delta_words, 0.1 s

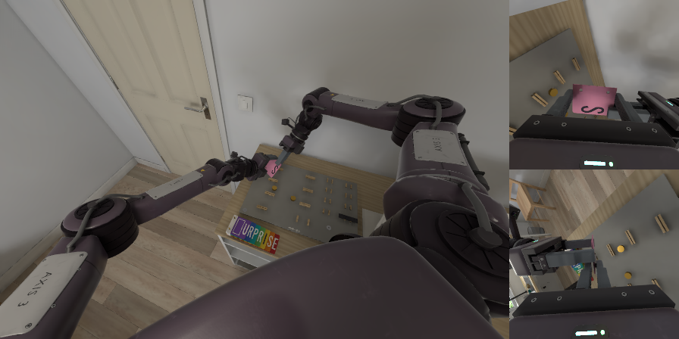R 106 549 471, -48 83 -29, 62 55 55, 9. L 64 574 476, 62 56 56, 48 -83 29, 79. Base. Head -26 52. Camera 754, 0 79 62, 100 0 0

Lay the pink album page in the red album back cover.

R tipaway 0 open 23 L right 0 tipaway 0 close 10 B500500500
